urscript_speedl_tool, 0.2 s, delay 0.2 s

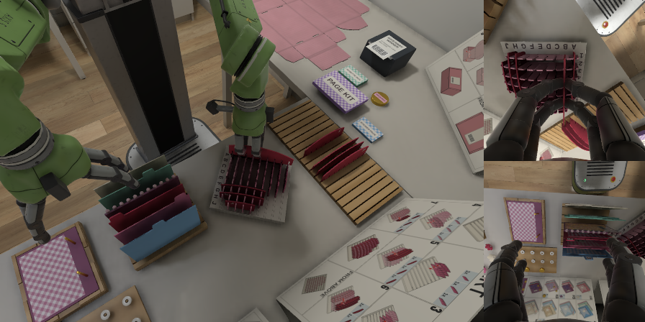R -234 425 177, 0 100 0, 78 0 62, 126, tips 18 -74 147, 18 74 147, -18 74 147, -18 -74 147. L 43 557 375, 9 100 -4, 21 2 98, 0, tips 18 5 145, 18 -6 145, -18 -6 146, -18 5 146. Base. Camera 654, 3 86 51, 100 -4 0

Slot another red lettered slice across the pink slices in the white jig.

speedl(in_tool([0.000, 0.000, 0.000, 0.00, 0.00, 0.00]), a=5) # right
rq_move(0) # right
set_thumb([0.000, 0.000, 0.000]) # right
set_index([0.000, 0.000, 0.000]) # right
set_middle([0.000, 0.000, 0.000]) # right
set_ring([0.000, 0.000, 0.000]) # right
speedl(in_tool([0.004, 0.000, 0.025, 0.00, 0.00, 0.00]), a=5) # left
rq_move(255) # left
set_thumb([0.000, 0.000, 0.000]) # left
set_index([0.000, 0.000, 0.000]) # left
set_middle([0.000, 0.000, 0.000]) # left
set_ring([0.000, 0.000, 0.000]) # left
set_base([0.000, 0.000, 0.00])
